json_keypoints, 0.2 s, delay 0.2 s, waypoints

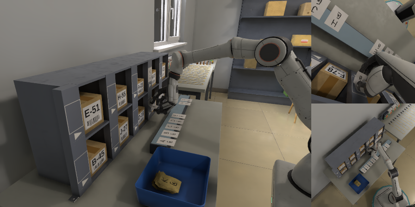R 801 -97 93, 77 24 -59, -61 4 -79, 29, tips 22 45 175, 34 99 178, 9 92 177, -14 57 92, -30 56 83. Base. Camera 286 750 485, 48 -80 -36, -85 -52 1
{"arm": {"points": [708.2, -126.3, 163.5, 815.9, -98.2, 112.4, 785.5, -96.1, 73.4], "thumb": [21.9, 44.8, 174.9], "index": [33.8, 99.4, 177.9], "middle": [9.2, 91.8, 177.2], "ring": [-14.2, 57.4, 91.7], "little": [-30.1, 55.6, 82.8]}, "base": [0.0, 0.0, 0.000]}

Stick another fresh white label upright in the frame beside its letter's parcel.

{"arm": {"points": [711.1, -125.3, 165.3, 820.8, -97.1, 116.8, 786.3, -94.8, 72.6], "thumb": [21.0, 38.2, 176.5], "index": [33.9, 99.3, 177.9], "middle": [9.3, 91.7, 177.2], "ring": [-14.4, 56.8, 92.2], "little": [-29.6, 55.6, 82.7]}, "base": [0.1, -0.5, 0.000]}
